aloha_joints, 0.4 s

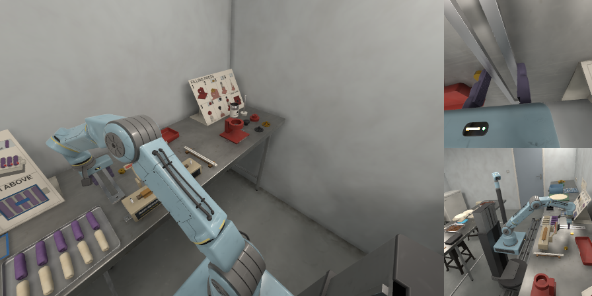R joints -3 44 20 72 -37 79 1, 653 150 46, 0 0 -100, 0 100 0, 47. Torso joints 400. Base. Camera -1 121 550, 53 -58 -62, -74 -68 0
[-0.059, 0.760, 0.349, 1.258, -0.650, 1.384, 0.022, 0.65, 0.400, 0.000, 0.000, 0.000]

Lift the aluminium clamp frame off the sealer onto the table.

[-0.058, 0.789, 0.343, 1.303, -0.633, 1.291, 0.063, 0.52, 0.400, 0.000, 0.000, 0.000]
